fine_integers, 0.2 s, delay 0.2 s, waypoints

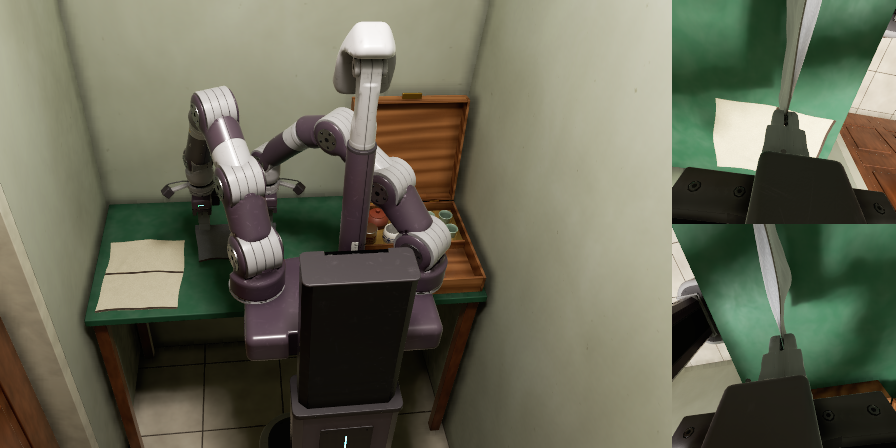R 379 155 187, 0 1 -100, 100 0 0, 2. L 382 327 186, 0 1 -100, -100 0 0, 2. Base. Camera -942 195 1350, 74 -13 -66, -12 -99 6
37942,15500,18676,-22197,-22163,-92,227,38207,32678,18581,-22209,22162,91,214,0,0,0

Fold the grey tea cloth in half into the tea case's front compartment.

37591,11687,19264,-22226,-22262,-142,0,37752,28894,19171,-22258,22211,-4,127,17,0,2
